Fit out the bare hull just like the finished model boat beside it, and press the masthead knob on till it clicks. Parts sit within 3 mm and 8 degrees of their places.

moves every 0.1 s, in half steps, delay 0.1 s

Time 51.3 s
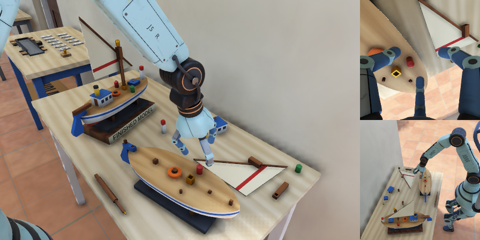C534 R515612379525596515596478484076t500453646i540523646m461523646e452486338

R508496531511462457500
R508496531509462457500
R509498533503464456500
R510498532500464456500
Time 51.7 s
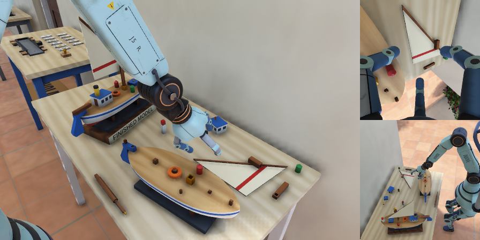C534 R518611386546582533586449507080t500452646i541524646m459524646e450486338

R510498535496462456500
R510498535491462457500
R513498535487464458500
R514498540483464458500
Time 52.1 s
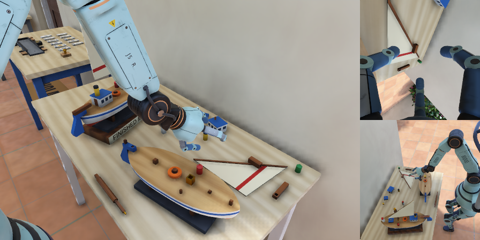C534 R520610394560566545560426530080t500452646i541524646m458524646e453489343

R514496544479464461500
R515496546476464463500
R517496547470464468500
R517498552467464472500
